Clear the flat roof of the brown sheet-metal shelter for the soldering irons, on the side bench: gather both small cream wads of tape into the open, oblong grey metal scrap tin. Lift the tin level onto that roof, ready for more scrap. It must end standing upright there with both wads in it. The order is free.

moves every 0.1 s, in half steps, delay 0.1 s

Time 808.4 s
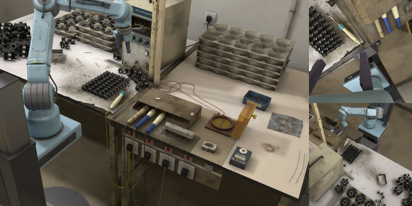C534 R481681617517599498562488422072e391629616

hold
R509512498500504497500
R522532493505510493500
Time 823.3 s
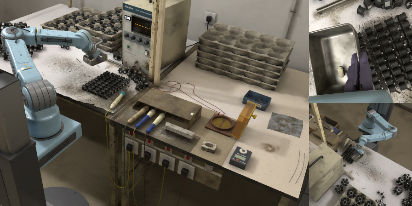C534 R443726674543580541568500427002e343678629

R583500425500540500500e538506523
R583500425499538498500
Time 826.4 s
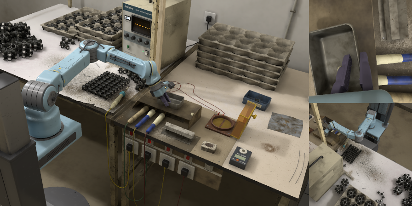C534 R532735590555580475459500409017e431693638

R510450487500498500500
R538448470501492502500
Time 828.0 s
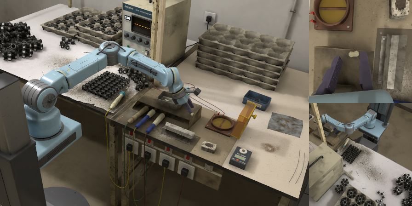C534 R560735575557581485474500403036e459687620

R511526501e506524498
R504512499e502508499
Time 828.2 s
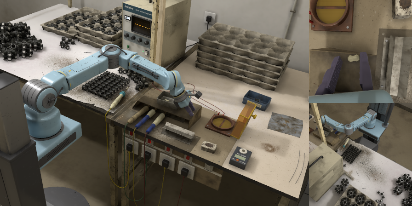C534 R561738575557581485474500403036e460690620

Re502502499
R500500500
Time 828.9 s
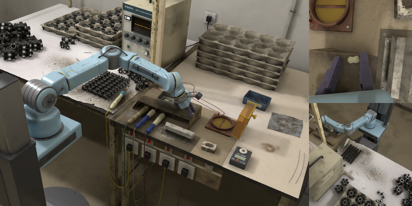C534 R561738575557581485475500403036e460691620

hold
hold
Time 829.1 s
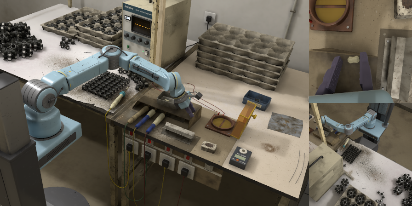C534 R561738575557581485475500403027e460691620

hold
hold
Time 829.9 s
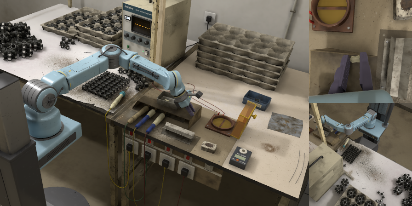C534 R561734575557581485475500403020e460687620

R457440539502502506500
R438460557502502509500e443470537
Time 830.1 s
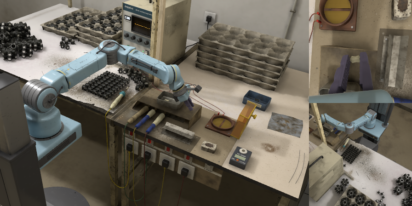C534 R556727579556582486475500403020e455681622

R428484564502500509500e431484544
R427496565501500507500e429490543
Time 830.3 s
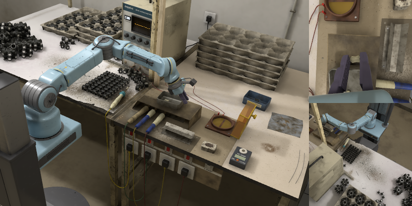C534 R549725586553584486475500403020e448680627

R433500557501500507500e434492536
R449506545502500506500e450498527
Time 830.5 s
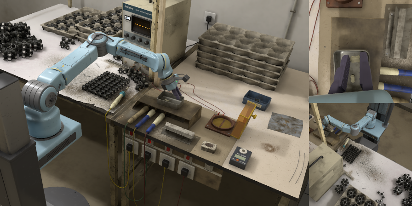C534 R541724592551585486475500403020e440679631

R463508534
R481506518
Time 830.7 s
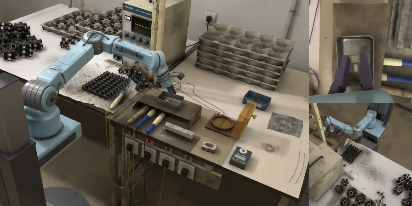C534 R537725596550586487475500403020e436679634

hold
hold
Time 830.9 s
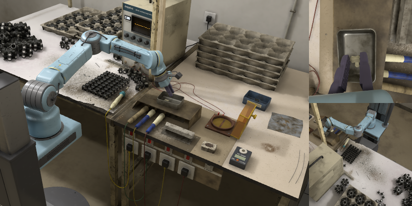C534 R536726597550586487475500403020e435679634

hold
hold
R506520501
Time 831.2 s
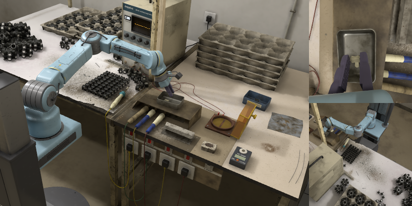C534 R536726597550586487475500403020e435679634

R510540500
R509546498
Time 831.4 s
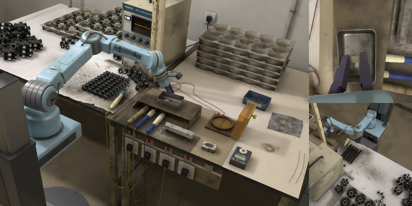C534 R537728597550586487475500403020e436682634

R504540499
R502532499
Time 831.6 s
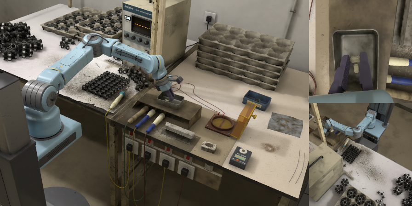C534 R537733597550586487475500403020e437685634

R502524499500500500510
R500512497500500500509
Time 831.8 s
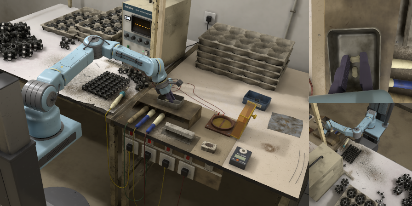C534 R538737597550586487475500403020e437686634

hold
R499500498
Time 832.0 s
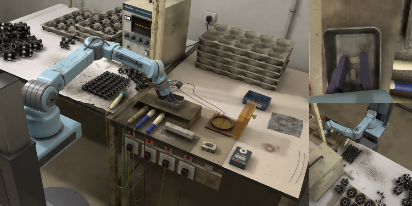C534 R538738597550586487475500403029e438687634

R499496498
R500470500
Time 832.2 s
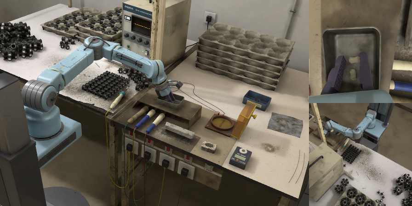C534 R538737596550586487475500403029e437686634

R497442500
R486418495499500498500e483450498
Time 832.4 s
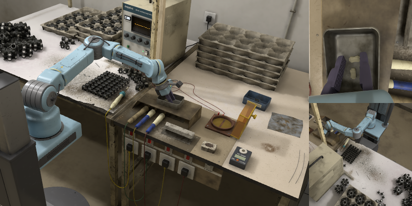C534 R538733596550586487475500403029e437682634

R473406488499500496500e470444501
R456410483499500496500
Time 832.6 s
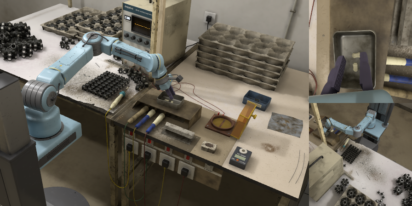C534 R536724596551585487475500403029e434676634

R446426479499500496540
R451446483499500496540
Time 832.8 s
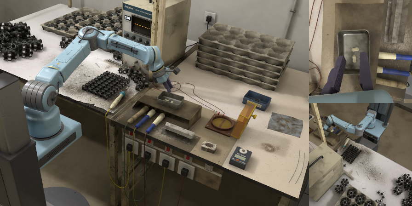C534 R530714594552584487475500403029e428669634

R463462486498500497540
R482482494497500500533
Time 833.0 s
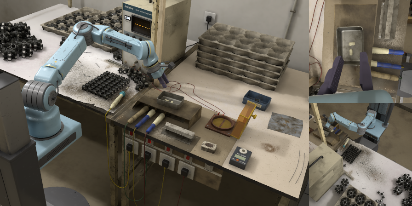C534 R524708591554583486475500403051e424666635

R495494497
R500500500
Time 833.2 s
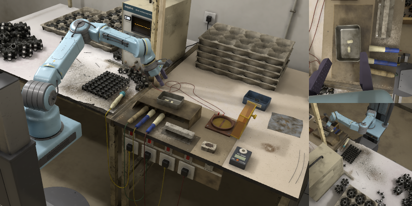C534 R524707591554583486475500403069e423665635

hold
hold
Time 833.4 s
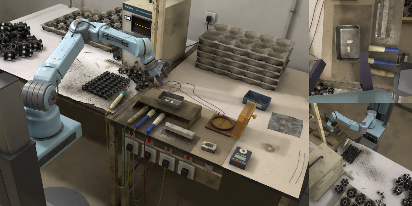C534 R524707591554583486475500403072e423665635

hold
hold
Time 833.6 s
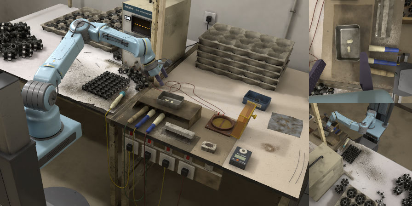C534 R524707591554583486475500403072e423665635

hold
hold
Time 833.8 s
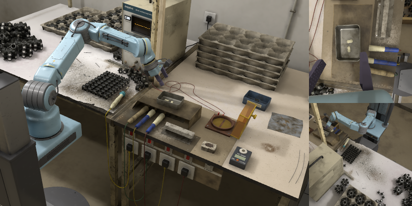C534 R524707591554583486475500403072e423665635

hold
hold
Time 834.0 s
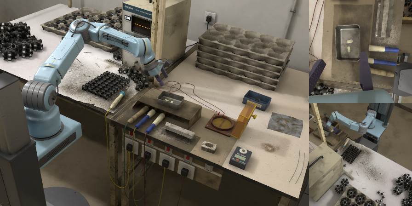C534 R524707591554583486475500403072e423665635

hold
hold
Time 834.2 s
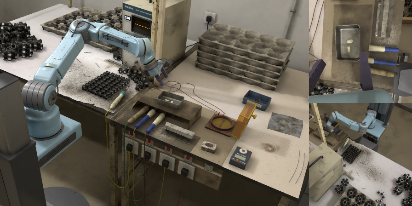C534 R524707591554583486475500403072e423665635

done
